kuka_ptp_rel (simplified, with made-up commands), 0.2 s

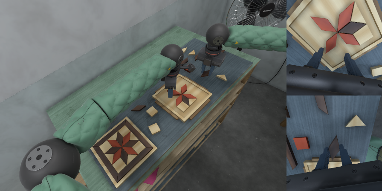R joints 40 79 -38 118 -97 96 117, 611 -524 74, 1 0 -100, -99 -14 -1, 28. L joints 92 -2 -95 86 -88 85 -57, 676 -316 73, 1 0 -100, -57 82 0, 58. Torso joints 585. Camera 381 61 668, 50 -35 -79, -70 -70 -13

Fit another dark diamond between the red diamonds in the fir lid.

R: PTP_REL {A1 1.47, A2 -2.98, A3 0.00, A4 1.39, A5 -0.57, A6 2.91, A7 5.40}
R: GRIP(18.9)
L: PTP_REL {A1 0.08, A2 2.98, A3 -0.04, A4 3.02, A5 -0.28, A6 -0.07, A7 -8.12}
L: GRIP(60.6)
